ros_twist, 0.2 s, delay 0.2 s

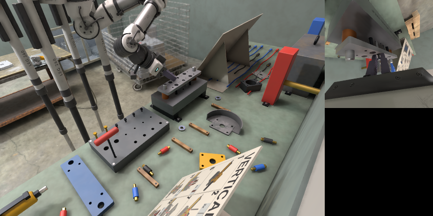R 668 -13 983, 49 54 -69, -74 67 -1, 11. Base. Camera 966 -596 1343, -41 67 -62, 87 48 -5

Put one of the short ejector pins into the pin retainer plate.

twist: {linear: {x: 0.000, y: 0.000, z: 0.035}, angular: {x: 0.00, y: 0.00, z: 0.00}}
gripper: {position: 0.022}
cmd_vel: {linear: {x: 0.000, y: 0.000}, angular: {z: 0.00}}
